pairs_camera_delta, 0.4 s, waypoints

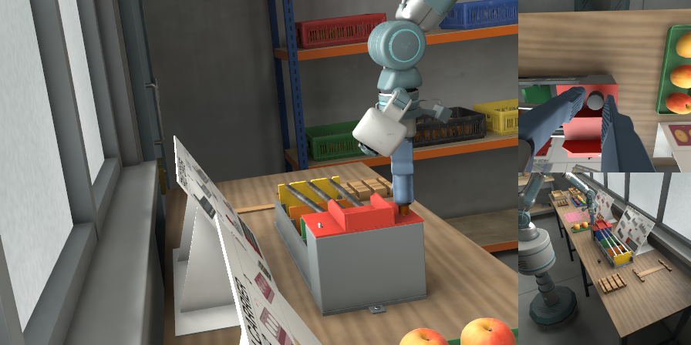R 242 37 1055, 10 96 25, -17 26 -95, 32. Base. Camera 1343, -11 -96 -24

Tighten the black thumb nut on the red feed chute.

position x=+13 y=+12 z=+5 rotation rx=-4.4 ry=-41.2 rz=-10.4 | base forward=+1 left=+1 turn_left=+0.0
